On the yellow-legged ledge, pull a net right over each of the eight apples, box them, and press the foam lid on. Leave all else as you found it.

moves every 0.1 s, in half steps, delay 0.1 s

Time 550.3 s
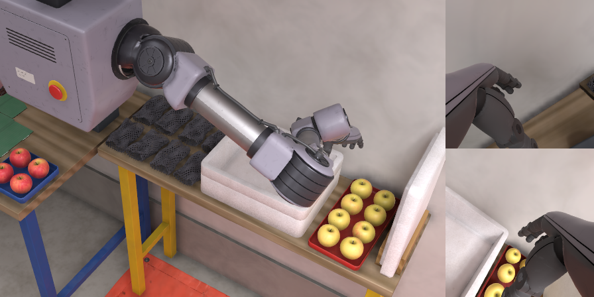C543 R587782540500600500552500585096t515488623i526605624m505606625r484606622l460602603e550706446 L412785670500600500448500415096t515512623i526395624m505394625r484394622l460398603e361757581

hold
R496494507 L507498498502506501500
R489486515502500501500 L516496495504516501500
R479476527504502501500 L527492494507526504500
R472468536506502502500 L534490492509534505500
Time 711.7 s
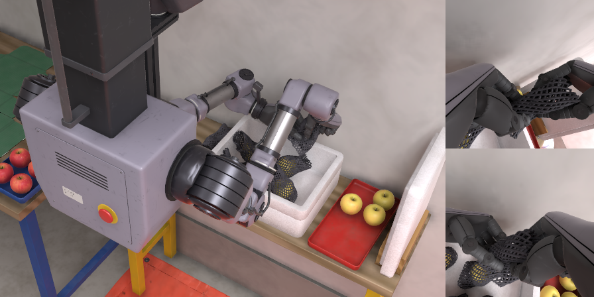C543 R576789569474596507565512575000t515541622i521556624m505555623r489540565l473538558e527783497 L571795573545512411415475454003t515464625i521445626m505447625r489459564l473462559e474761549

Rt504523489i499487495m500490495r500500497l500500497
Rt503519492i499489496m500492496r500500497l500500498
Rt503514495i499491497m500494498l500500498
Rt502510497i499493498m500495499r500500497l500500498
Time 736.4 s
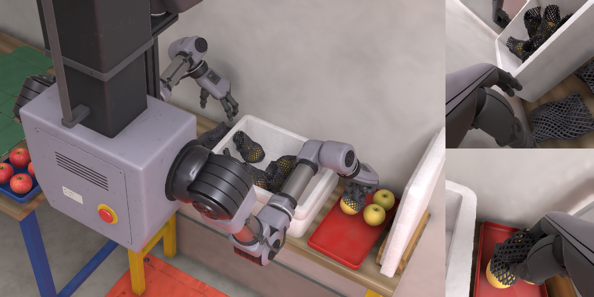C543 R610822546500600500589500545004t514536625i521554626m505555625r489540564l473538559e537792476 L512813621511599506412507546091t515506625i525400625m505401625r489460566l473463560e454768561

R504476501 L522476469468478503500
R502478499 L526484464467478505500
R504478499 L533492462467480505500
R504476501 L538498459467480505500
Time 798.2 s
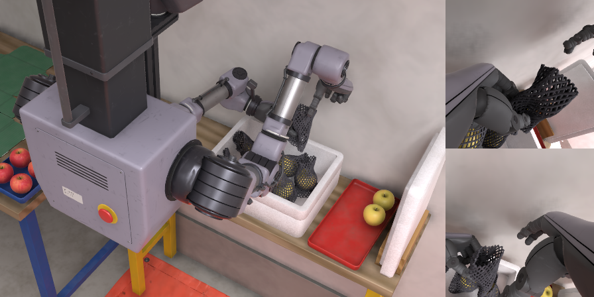C543 R581767572480598504561509579096t515491624i526603625m505603626r489540566l473537560e535771507 L570796577547519414416481450005t515463625i521443625m505444625r489459565l473462558e473763548

R487550500509502505500i500503499 L525502499518504497500
R487558502
R486560504
R488556507
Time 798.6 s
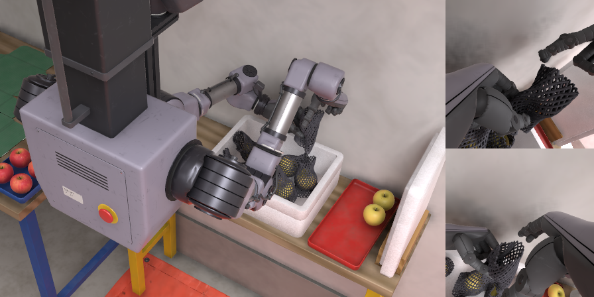C543 R578778573478597508561508579096t515488623i526606624m505606626r489540566l473537560e530777502 L573797577546525415414486450005t515463625i521443625m505444625r489459565l473462558e476757551

R491550508
R494548506
R494538505
R494530505
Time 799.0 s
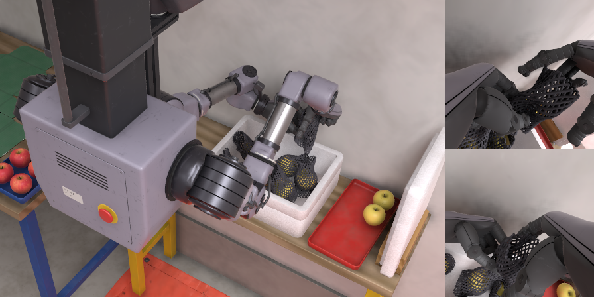C543 R577787574478597508561508579096t515488623i526606624m505607626r489540566l473537560e527780500 L573797577546525415414486450005t515463625i521443625m505444625r489459565l473462558e476757551

R497516503
hold
R500500500
hold
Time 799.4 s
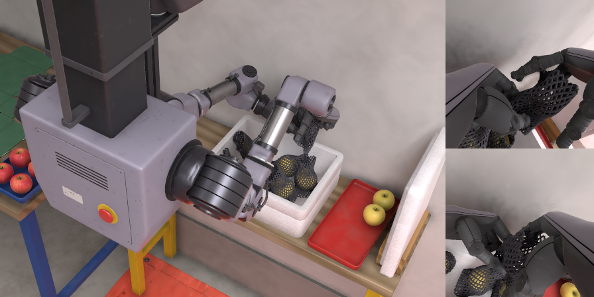C543 R576790574478597508561508579096t515488623i526606624m505607626r489540566l473537560e526781499 L573797577546525415414486450005t515463625i521443625m505444625r489459565l473462558e475757551

hold
Rt500506501i500499500m500499499
Rt500509501i500496501m500495499
Rt500511501i499493501m500492500
Rt500511500i499491500m500490500
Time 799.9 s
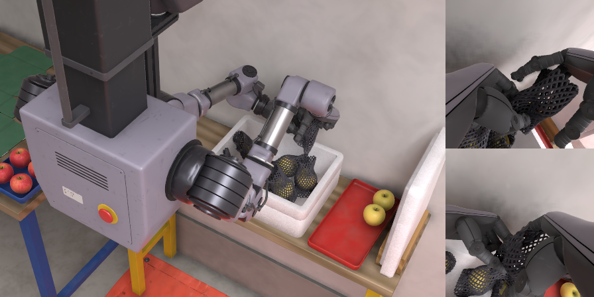C543 R576790574478597508561508579093t515495624i526603625m505603625r489540566l473537560e526781499 L573797577546525415414486450005t515463625i521443625m505444625r489459565l473462558e475757551

Rt500511500i499490500m500490500
Rt500511500i499490500m500490500
Rt500511500i499490500m500489500
Rt500511500i499490500m500489500
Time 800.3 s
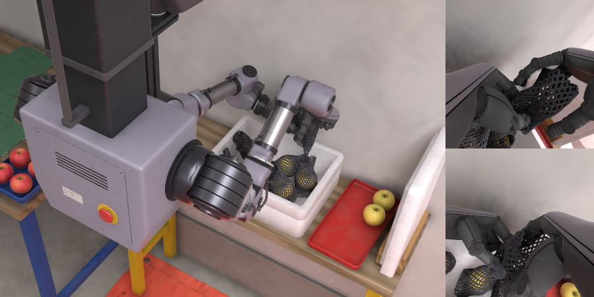C543 R576790574478597508561508579070t515507624i525591625m505592625r489540566l473537560e526781499 L573797577546525415414486450005t515463625i521443625m505444625r489459565l473462558e475757551

Rt500511500i499490500m500489500
Rt500510500i499489500m500489500
Rt500509500i499489500m500489500
Rt500509500i499488500m500489500
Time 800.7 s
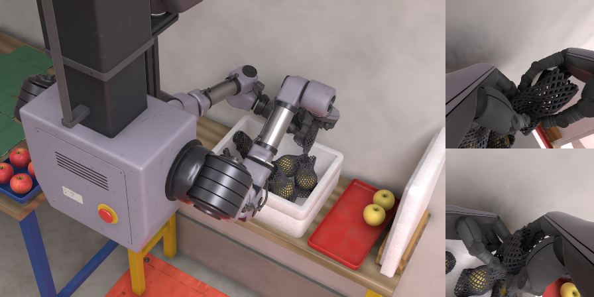C543 R576790574478597508561508579043t515521624i523578625m505578625r489540566l473537560e526781499 L573797577546525415414486450005t515463625i521444625m505444625r489459565l473462558e475757551

Rt500509500i499488500m500489500
Rt500510500i499488500m500489500
Rt500504499i500495499m500497499
Rt502521492i499488496m500490495r500500498l500500498
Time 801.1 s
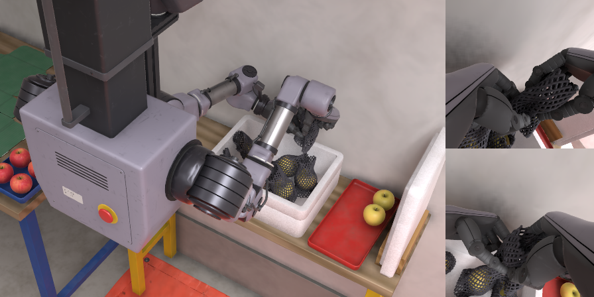C543 R576790574478597508561508579018t515531624i522564626m505564625r489540566l473537560e526781499 L573797577546525415415486450005t515463625i521444625m505444625r489459565l473462558e475757551

Rt504536482i498481492m500482491r500500497
Rt506538478i498479491m500480490l500500497
Rt505532481m500485493r500500497
Rt505529482r500500497l500500498
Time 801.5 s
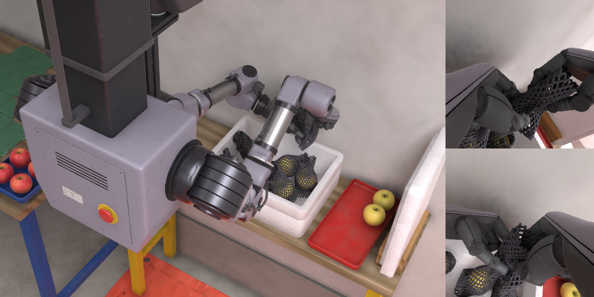C543 R576790574478597508561508579000t515545620i521558624m505556622r489540563l473537557e526781499 L573797577546525415415486450005t515463625i521443625m505444625r489459565l473462558e476757551

Rt505527484i499482492m500486493l500500498
Rt504523488i499483494m500487495r500500497l500500498
Rt503519491i499486495m500489496l500500498
Rt503516493i499487496m500491497r500501497l500501498
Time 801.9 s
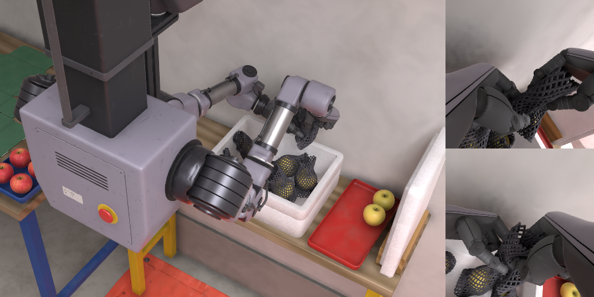C543 R576790574478597508561508579000t515544621i521558625m505555623r489540559l473537555e526781499 L573797577546525415414486450005t515463625i521443625m505444625r489459565l473462558e476757551

Rt502513495i499489496m500493497l500501498
Rt501508498i499492498m500495499r500501498l500501498
R500500500502498501500t501504499i500494498m500497499r500501499
R502500499507488504500t501502500i500495499m500498500r500501499l500501499
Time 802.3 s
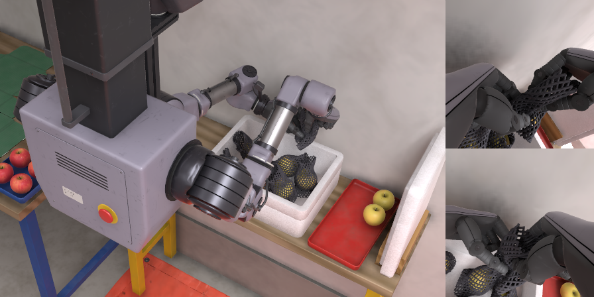C543 R576790574478597508561508579000t515543622i521558625m505555624r488541557l473538552e526781499 L573797577546525415414486450005t515463625i521443625m505444625r489459565l473462558e476757551

R505502497512478508500t500501500m500499499r500501500
R506500495510482507500t500500501i500496499m500499500r500500501l500501500
R503500497507490504500t500500501i500497499r500500502l500500502
Ri500498499m500499500r500499503
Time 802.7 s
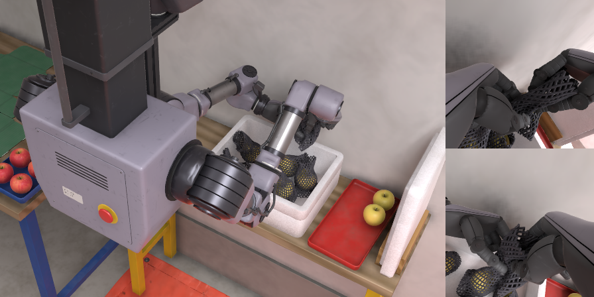C543 R577789574473596511552504585002t515540624i521557626m505556625r488542557l472540552e531783495 L573797576546525415414486450005t515463625i521443625m505444625r489459565l473462558e476757551

Rt500501500r500499504l500499503
Ri500498500l500499503
Rr500499503
Rt500501500r500499503l500499502 Lt500506501i501494502m500493502l500500501
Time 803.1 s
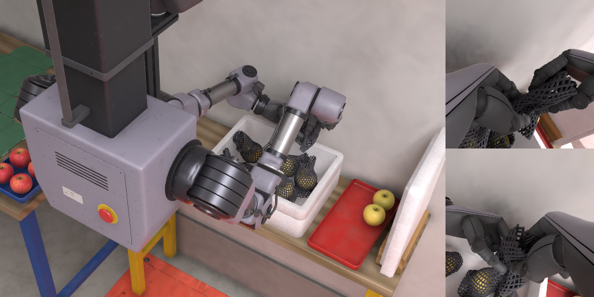C543 R577790574473596512551504586003t515539624i521557626m505556625r488541561l473538555e532783495 L573797577546525415414486450005t515463625i521443625m505444625r489459565l473462558e475757551

R501500498 Lt500522502i502478503m500477503r500501501
R504500495l500500502 Lt500535500i503471501m500465500l500500501
R505500491i500498499m500499500r500500501 Lt500531499i503470498m500473499
R509502484 Lm500482498
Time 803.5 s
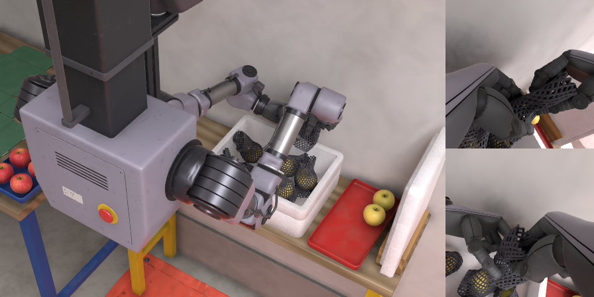C543 R577790573473596512551504586003t515538625i521556626m505556625r489540563l473538557e532783494 L573797577546525415414486450057t515489626i524418627m505416627r489460566l473462559e476757551

R514502475
R519504466 L486504506509502499500
R524504457498502499500 L468506515518506495500
R534502450495510496500 L449510522528510492500
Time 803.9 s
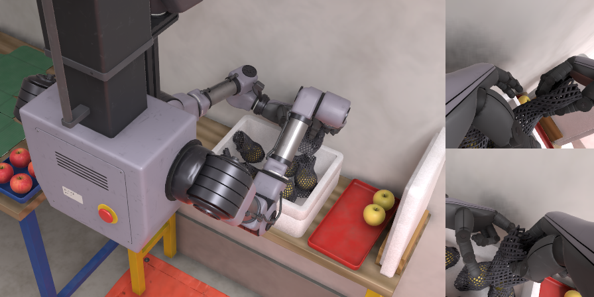C543 R580790568473596512551504586003t515538625i521556625m505556625r489540564l473538558e536786489 L572797577545528415414488450082t515502625i525405625m505405626r489460566l473462559e474761550

R548496446493524489500r500500501 L437510527533512487500
R558498449490532484500 L433512528535514488500
R560504455489534482500 L429512526535514488500
R561512464488534484500 L431508527536516490500
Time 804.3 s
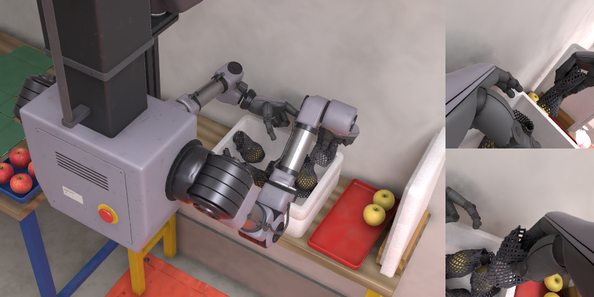C543 R589790558480597511563504578003t515538625i521556625m505556625r489540565l473538558e539787484 L561800582542542419410504456082t515502625i525405625m505405625r489460566l473462559e468767549

R562520467488534484500 L430508525536516490500
R562524469489532482500 L434506524536518492500
R564524467489534480500 L433508521535518494500
R564524467489534482500 L435504520535518496500
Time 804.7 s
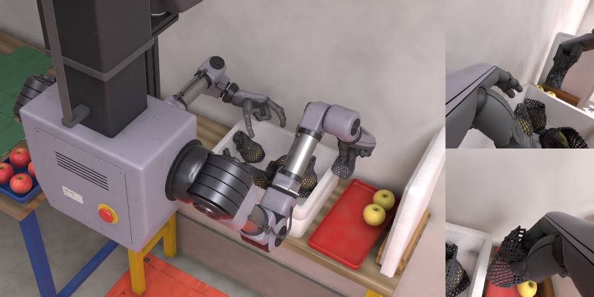C543 R603794550495600505581501558003t514538625i521556625m505556625r489540565l473538558e540788481 L545802589536561429407522472082t515502625i525405625m505404625r489460566l473462559e459774550

R565528465489534482500 L434506518535518496500
R558532468489532482500 L440504513534520498500
R553538470489532480500 L440506511535520500500
R540540479491528483500 L446506506535518502500
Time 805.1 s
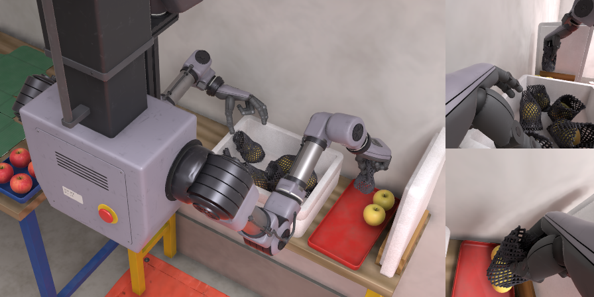C543 R615799543506600498591495540003t514538625i521556625m505556625r489540565l473538558e542788480 L533804592530575441405529488082t515502625i525405625m505404625r489460566l473462559e455777551

R525540487491520487500 L447512503534518504500
R510528495495512494500 L448514499534518504500
R502512499499504498500 L447514496536518505500
L446514492536518505500
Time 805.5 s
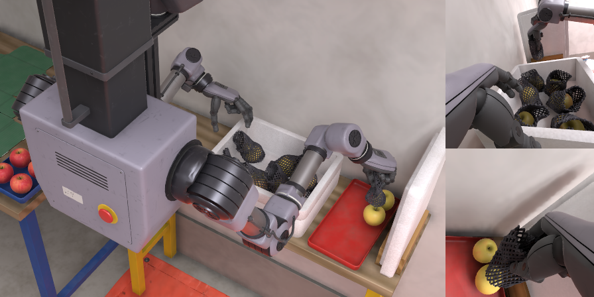C543 R622806540514599491596488526003t514538625i521556625m505556625r489540565l473538558e541789479 L521806594522588459404528507082t515502625i525405625m505404625r489460566l473462559e450781548

L447512490536518507500
L445508489536518507500
R500500500 L443504489536518505500
L439504488534518504500
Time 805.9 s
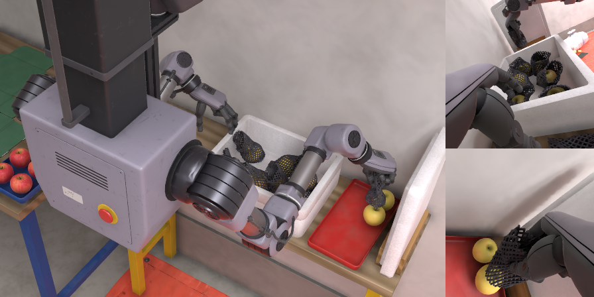C543 R622807540515599491596488526003t514538625i521556625m505556625r489540565l473538558e541789479 L509809593515597481405520526082t515502625i525405625m505404625r489460566l473462559e446786542

L436508485534518504500
L434520482535520502500
L437534479535520502500
L450544480531518501500
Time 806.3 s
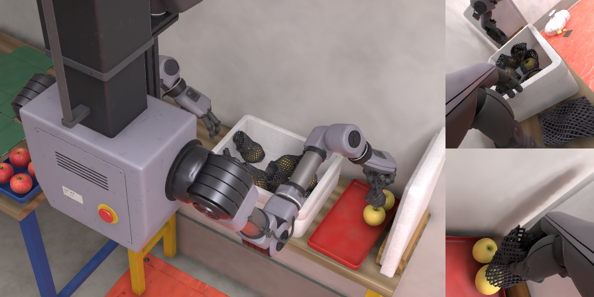C543 R622807540515599491596488526003t514538625i521556625m505556625r489540565l473538558e541789479 L496811591513599505410509542082t515502625i525405625m505404625r489460566l473462559e440792534

L463546485527516500500
L480534492516510501500
hold
L500502500
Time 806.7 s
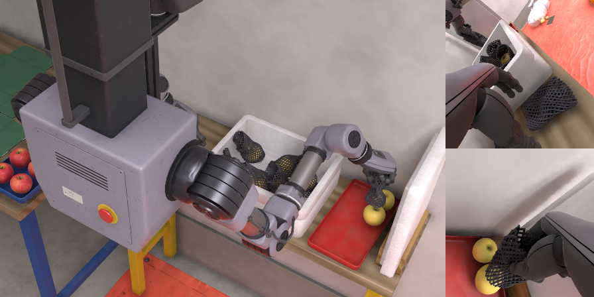C543 R622807539515599491596488526003t514538625i521556625m505556625r489540565l473538558e541789479 L488819589514597522415500552082t515502625i525405625m505404625r489460566l473462559e433797524

L502500501500500500500
hold
R500502500
R501510504 L498510499
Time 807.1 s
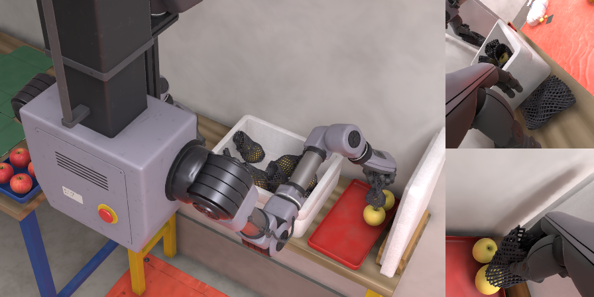C543 R622807540515599491596488526003t514538625i521556625m505556625r489540565l473538558e541789479 L488819589514597522415500552082t515502625i525405625m505404625r489460566l473462559e433797524

R500522506 L498524499
R500532506 L494544498
R503536505 L495558496
R504536501 L495560496
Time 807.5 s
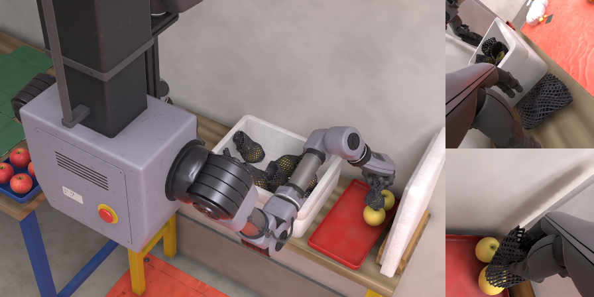C543 R622810541515599491596488526003t514538625i521556625m505556625r489540565l473538558e540789479 L488824589514597522415500552082t515502625i525405625m505404625r489460566l473462559e432797523

R505534497 L497550497
R504530493 L498540499
R504526489 L498532499
R503526484 L500524500
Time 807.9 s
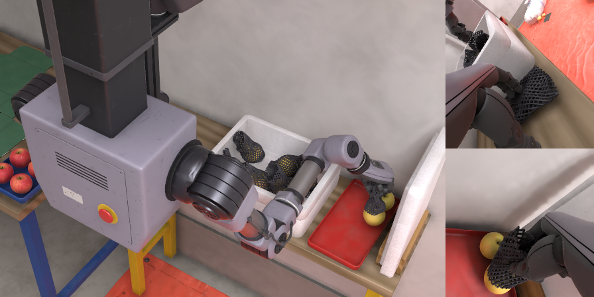C543 R623818540515599491596488526003t514538625i521556625m505556625r489540565l473538558e540790477 L487836588514597522415500552082t515502625i525405625m505404625r489460566l473462559e430798521

R503524484 L500518500
R502522488 L500510500
R500522492 L500504500
R499520498
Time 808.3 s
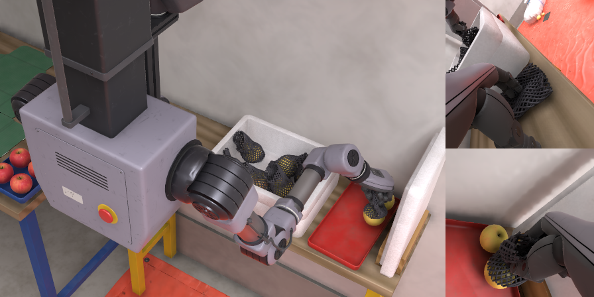C543 R623823537515599491596488526003t514538625i521556625m505556625r489540565l473538558e539791474 L487839588514597522415500552082t515502625i525405625m505404625r489460566l473462559e430798520

R498514506
R500508508
hold
hold
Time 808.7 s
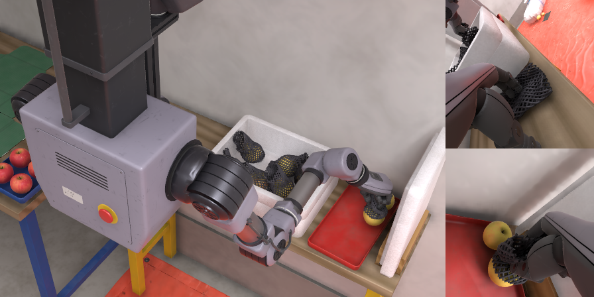C543 R623825538515598491596488526003t514538625i521556625m505556625r489540565l473538558e539791475 L487839588514597522415500552082t515502625i525405625m505404625r489460566l473462559e430798520

hold
hold
R500504500 L495500503
R500506500t501498499i500502500m500503500 L490500505
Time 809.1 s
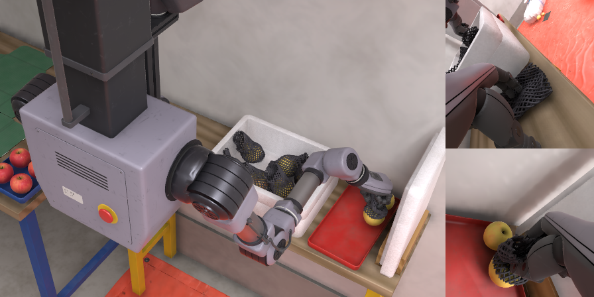C543 R623825538515599491596488526003t514538625i521556625m505556625r489540565l473538558e539791475 L487839588514597522415500552082t515502625i525405625m505404625r489460566l473462559e430798520

R500510500t501488500i501512501m500512501r500500501l500499501 L483500509
R500514500t500480500i502520500m500520500 L479500514
R500518500t500482500i502519500m500519500l500500501 L476500516
R502520499t500486499i501514499m500514499 L479494514
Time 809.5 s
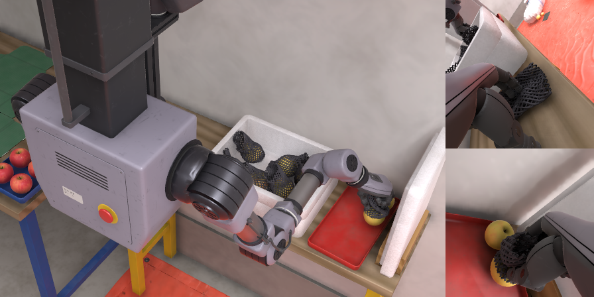C543 R623828538515599491596488526038t515521625i523574626m505573625r489540566l473537559e539791475 L483839591514597522415500552082t515502625i525405625m505404625r489460566l473462559e425798523

R505520497i501508499m500509499 L488472507
R505522497t500498500i500505499 L504446501
R505520497t500501500i500502500m500502500 L534428500500504500500
R503520497 L559424499500508500500
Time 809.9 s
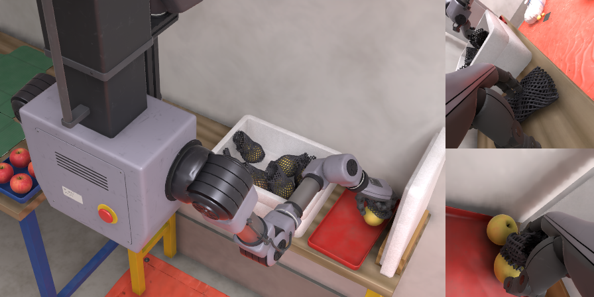C543 R624832538515599491596488526054t515514624i524582625m505582624r489540566l473538559e539791474 L484830592514597522415500553082t515502625i525405625m505404625r489460566l473462559e427798525

R501518498t500503500i500498500m500498500 L561436498500508500500
R495518494i500497500m500497500 L545454497500506500500
R487516494t501506501i500496501m500495501 L521476498
R481512492t501507500i500495501m500494501
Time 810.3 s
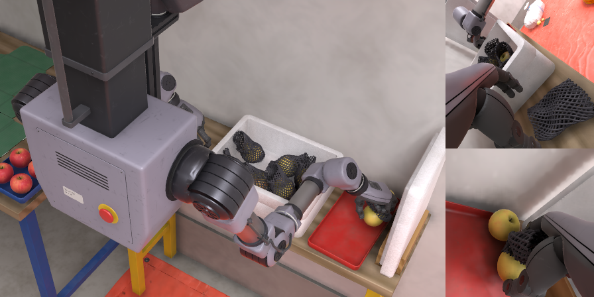C543 R624834537515599491596488526057t515512624i524583625m505584625r489540566l473538559e539792474 L493819591515596522418500557082t515502625i525405625m505404625r489460566l473462559e438795527

R478510491t501505500i500498500m500498500
R478512491i500497499r500500498l500500498
R485514493r500500497 L498500499
R493514496i500497500r500500497l500500497
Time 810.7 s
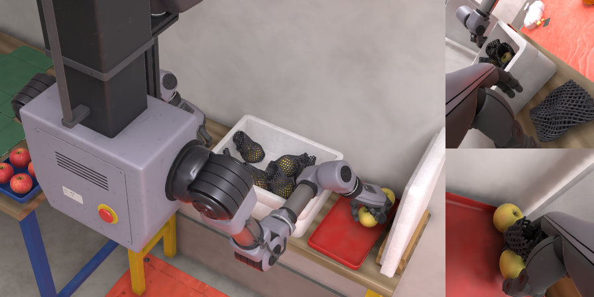C543 R620836536515599491596488526056t515512625i524582625m505584625r489540564l473538558e536793472 L493819591515596522418500557082t515502625i525405625m505404625r489460566l473462559e438795527

R499514498r500500497
R501512498r500501498l500501498
R501510498
Rm500499500r500500499
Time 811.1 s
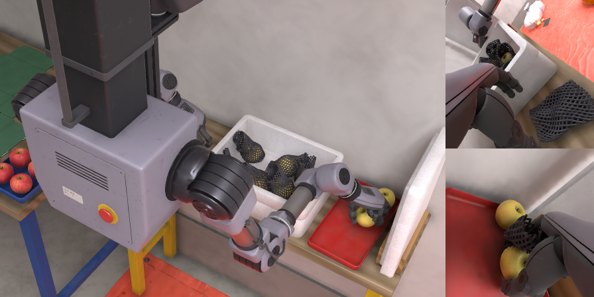C543 R620838536515599491596488526056t516511625i524580625m505582625r488541562l473538555e536793472 L493819591515596522418500557082t515502625i525405625m505404625r489460566l473462559e438795527

hold
hold
Ri500499500
Rm500499500
hold
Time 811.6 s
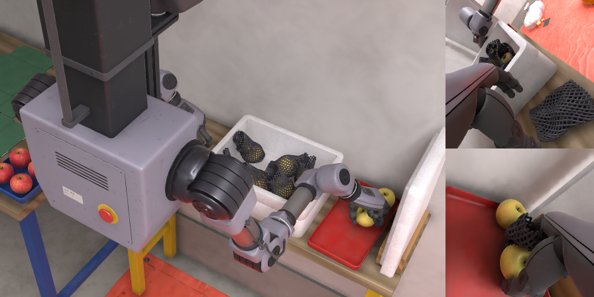C543 R620838536515599491596488526055t516511625i524580625m505582625r488542561l473539555e536793472 L493819591515596522418500557082t515502625i525405625m505404625r489460566l473462559e438795527

Rt499504500i500501500m500501500
R500500500t499499500i500504500m500504500r500499502l500499502
R498490499t499495500i501507500m500506500r500499504l500499504
R498480501t500493500i501507500m500506500r500499505
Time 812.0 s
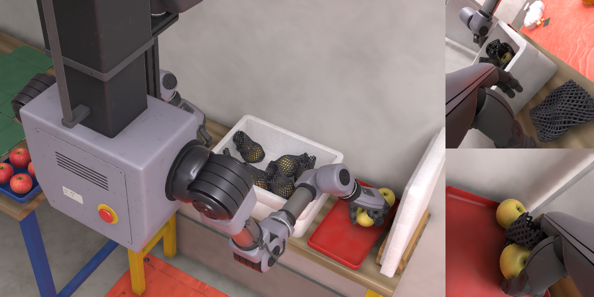C543 R620838536515599491596488526058t515511625i524583625m505584625r489541562l473538556e536794472 L493819591515596522418500557082t515502625i525405625m505404625r489460566l473462559e438795527

R495472503t500494499r500499504
R494466505i500503500r500500502l500500501
R494466505t500499500i500500501
R497472503t500501500i500499500r500500499
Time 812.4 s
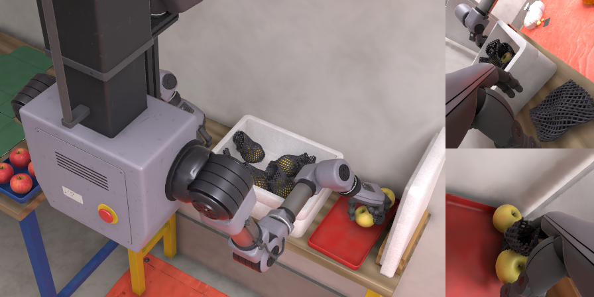C543 R619832536515599491596488526070t515504624i524589625m505589625r489540567l473538559e535793472 L493819591515596522418500557082t515502625i525405625m505404625r489460566l473462559e438795527

R498482501
Rt500501500
hold
hold
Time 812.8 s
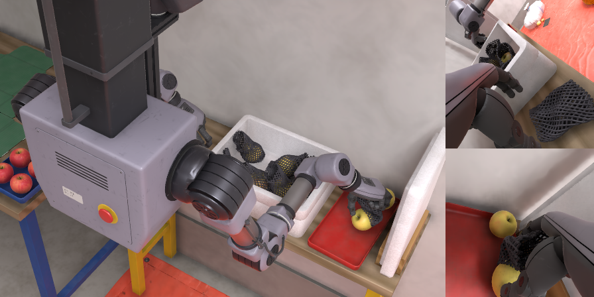C543 R618829536515599491596488526068t515505624i524588625m505589625r489540566l473538559e535793472 L493819591515596522418500557082t515502625i525405625m505404625r489460566l473462559e438795527

hold
hold
hold
hold
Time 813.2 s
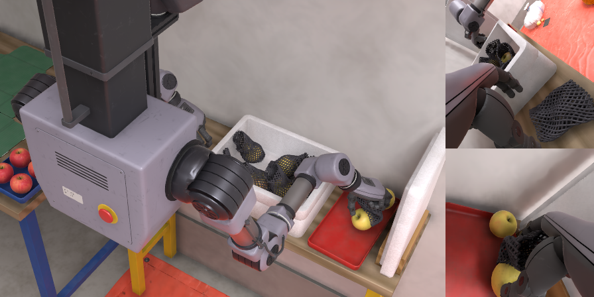C543 R618829536515599491596488526068t515505624i524588625m505589625r489540566l473538559e535793472 L493819591515596522418500557082t515502625i525405625m505404625r489460566l473462559e438795527

R499492502t500503500i500497500m500498500
R501484502t500507500i499494500m500494500
R503482503t500510500i499491500m500491500
R508484502t500511500i499489500m500490500
R508486502t500511500i499489500m500489500
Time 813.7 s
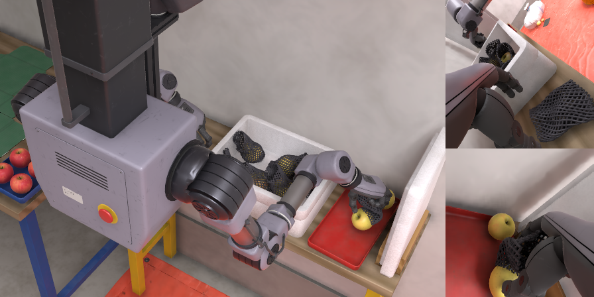C543 R619826537515599491596488526053t515513624i524581625m505581625r489540566l473538559e536793473 L493819591515596522418500557082t515502625i525405625m505404625r489460566l473462559e438795527

R510488503t500510500i499489500m500489500
R506494502t500509500i499489500m500489500
Rt500509500i499489500m500489500
Rt500509500i499489500m500489500
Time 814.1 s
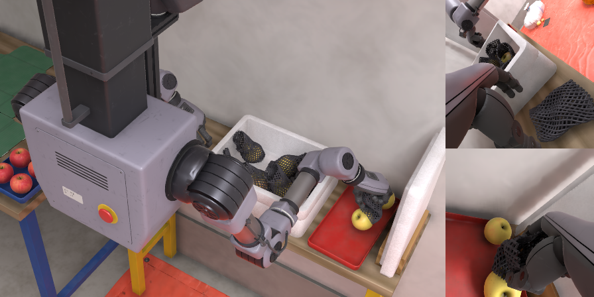C543 R620824537515599491596488526027t515525624i522566625m505568625r489540566l473538559e537792474 L493819591515596522418500557082t515502625i525405625m505404625r489460566l473462559e438795527

Rt500510500i500495500m500495500
Rt500503500i500496500m500495500
R500500500t500503500
Rt500506498i500496498m500496498
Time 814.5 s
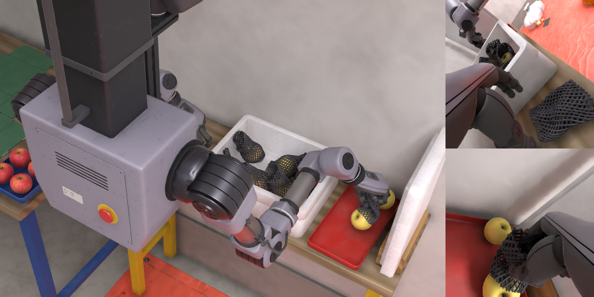C543 R620824537515599491596488526011t515534624i521559626m505559626r489540566l473538559e537792474 L493819591515596522418500557082t515502625i525405625m505404625r489460566l473462559e438795527

Rt502522492i499488496m500490495r500501498l500500498
Rt504531485i499483493m500485492r500500497
Rt503523489i499487495m500489495r500500497l500500497
R500498500t503518493i499490496m500493497r500500497
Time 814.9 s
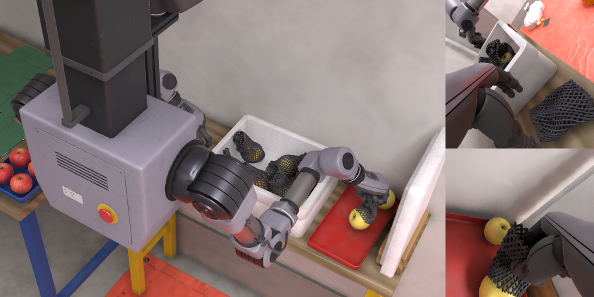C543 R620824537515599491596488526000t515540623i521555625m505554623r489540564l473538558e537792474 L493819591515596522418500557082t515502625i525405625m505404625r489460566l473462559e438795527

R499490502t502513495i499491497m500495498r500500497l500500498
R498478501t501509497i499493498m500496499r500500497l500500498
R495466503t501506498i500495498m500497499r500501497l500500498
R491456501t501504499i500496499m500498500r500501497l500501498
